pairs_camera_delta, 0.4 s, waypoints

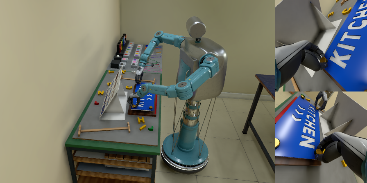R 15 -91 1987, -3 88 48, -56 38 -74, 20, tips 15 30 124, 24 65 125, 7 64 125. L -26 105 1650, -5 85 52, 86 30 -41, 20, tips 16 -30 124, 24 -64 125, 6 -65 125. Base. Camera 1820, 2 -86 -50

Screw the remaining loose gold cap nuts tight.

R: position x=-2 y=+1 z=-1 rotation rx=-0.7 ry=+22.6 rz=+13.7 grip=-15 thumb thumb_x=+2 thumb_y=+14 thumb_z=-4 index index_x=-1 index_y=-6 index_z=-2 middle middle_x=+0 middle_y=-5 middle_z=-2 | L: position x=-1 y=+1 z=+0 rotation rx=-0.6 ry=+20.4 rz=+11.9 grip=-15 thumb thumb_x=-1 thumb_y=-15 thumb_z=-5 index index_x=-1 index_y=+6 index_z=-1 middle middle_x=+0 middle_y=+6 middle_z=-2 | base forward=+0 left=+0 turn_left=+0.0
